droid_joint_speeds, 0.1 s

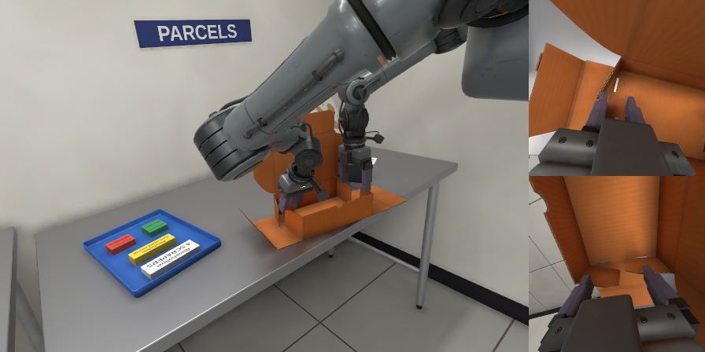R joints 83 16 -116 81 -62 -1 69, 486 -103 88, -3 -1 -100, 100 -5 -3, 90. L joints 48 32 -75 92 -54 -55 121, 527 130 70, 46 3 -89, -3 -100 -4, 34. Torso joints 523. Base. Camera -153 585 490, 81 -46 -36, -52 -85 -9

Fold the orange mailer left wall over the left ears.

[0.00, 0.00, 0.00, -0.01, 0.00, 0.00, 0.00, 0.04, 0.00, 0.00, -0.01, -0.01, 0.01, 0.00, -0.01, 0.52, 0.003, 0.000, 0.000, 0.00]
